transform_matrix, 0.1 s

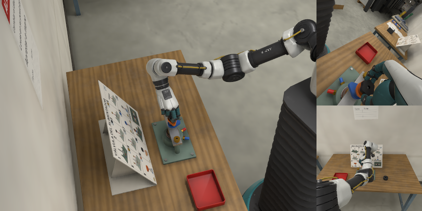R 512 -366 179, 0 0 -100, 8 100 0, 29, tips 14 25 124, 24 69 126, 6 69 125, -10 43 56, -22 42 51. Base. Camera 1062 681 1562, -28 -61 -74, -88 48 -5
matrix: -0.996 0.084 0.005 0.512 0.084 0.996 0.003 -0.366 -0.005 0.004 -1.000 0.179; gripper: 0.029; thumb: 0.014 0.025 0.124; index: 0.024 0.069 0.126; middle: 0.006 0.069 0.125; ring: -0.010 0.043 0.056; little: -0.022 0.042 0.051
base: 0.000 0.000 0.000

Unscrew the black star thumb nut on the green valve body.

matrix: -0.996 0.084 0.004 0.512 0.084 0.996 0.002 -0.366 -0.003 0.002 -1.000 0.179; gripper: 0.016; thumb: 0.014 0.026 0.124; index: 0.025 0.069 0.126; middle: 0.005 0.068 0.125; ring: -0.011 0.043 0.056
